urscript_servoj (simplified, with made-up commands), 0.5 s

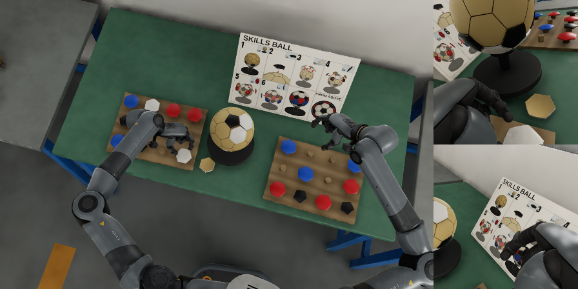R joints 48 71 -32 104 95 -62 25, 615 -199 1051, -16 39 -91, 93 37 0, 40, tips 17 7 124, 27 85 125, 6 44 75, -13 40 67. L joints 57 66 -65 78 126 -62 -38, 578 256 845, -36 -19 -91, -57 82 6, 24, tips 17 -19 123, 26 -74 125, 6 -44 75, -13 -40 66. Torso joints 626. Base. Camera 103 66 2334, 32 4 -95, 13 -99 0
right: servoj([0.8379, 1.2428, -0.5598, 1.8215, 1.6568, -1.0893, 0.4278])
right: rq_move(148)
right: set_thumb([0.017, 0.007, 0.124])
right: set_index([0.027, 0.085, 0.125])
right: set_middle([0.006, 0.044, 0.075])
right: set_ring([-0.013, 0.040, 0.067])
left: servoj([0.9958, 1.1490, -1.1402, 1.3540, 2.1912, -1.0891, -0.6617])
left: rq_move(192)
left: set_thumb([0.017, -0.019, 0.123])
left: set_index([0.026, -0.074, 0.125])
left: set_middle([0.006, -0.044, 0.075])
left: set_ring([-0.013, -0.040, 0.066])
set_torso([0.626])
set_base([0.000, 0.000, 0.0000])

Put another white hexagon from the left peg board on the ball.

right: servoj([0.8403, 1.2433, -0.5587, 1.8206, 1.6585, -1.0920, 0.4283])
right: set_thumb([0.017, 0.007, 0.123])
left: servoj([0.9879, 1.1633, -1.1821, 1.3960, 2.2039, -1.0348, -0.6680])
left: rq_move(193)
set_torso([0.624])
set_base([0.000, 0.000, 0.0002])
